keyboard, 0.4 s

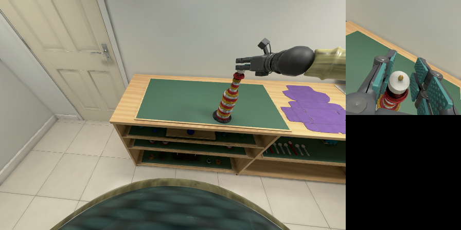R 331 302 599, -20 46 87, 97 0 23, 35. Base. Camera 687, 0 74 67, 100 0 0

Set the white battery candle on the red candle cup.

> f10 x1
